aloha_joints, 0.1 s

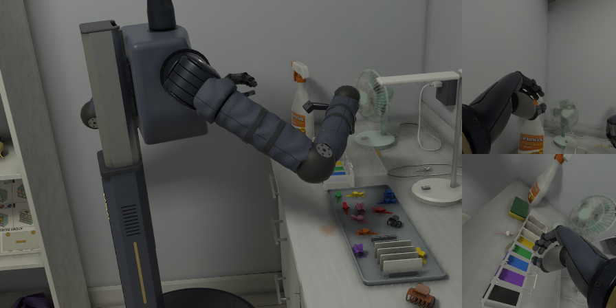R joints 49 31 -57 97 68 -63 -18, 524 -32 91, 2 6 -100, 36 93 6, 10, tips 15 34 124, 24 59 125, 6 59 125, -10 41 61, -22 40 56. L joints -50 20 8 137 24 27 27, 354 242 231, 89 -43 -13, -32 -40 -86, 15, tips 15 -32 124, 21 -62 125, 4 -62 125, -13 -62 121, -28 -64 109. Torso joints 660. Base. Camera -164 -1438 753, 23 89 -39, 96 -28 -8
[-0.872, 0.347, 0.137, 2.393, 0.426, 0.476, 0.469, 0.15, 0.015, -0.032, 0.124, 0.021, -0.062, 0.125, 0.004, -0.062, 0.125, -0.013, -0.062, 0.121, -0.028, -0.064, 0.109, 0.856, 0.534, -0.990, 1.698, 1.190, -1.099, -0.315, 0.10, 0.015, 0.034, 0.124, 0.024, 0.059, 0.125, 0.006, 0.059, 0.125, -0.010, 0.041, 0.061, -0.022, 0.040, 0.056, 0.660, 0.000, 0.000, 0.000]

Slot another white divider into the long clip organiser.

[-0.872, 0.345, 0.137, 2.394, 0.426, 0.476, 0.468, 0.15, 0.015, -0.032, 0.124, 0.021, -0.062, 0.125, 0.004, -0.062, 0.125, -0.013, -0.062, 0.121, -0.028, -0.064, 0.109, 0.832, 0.674, -0.961, 1.750, 1.304, -1.094, -0.408, 0.11, 0.015, 0.034, 0.124, 0.024, 0.059, 0.125, 0.006, 0.059, 0.125, -0.010, 0.042, 0.063, -0.022, 0.040, 0.058, 0.660, 0.000, 0.000, 0.000]
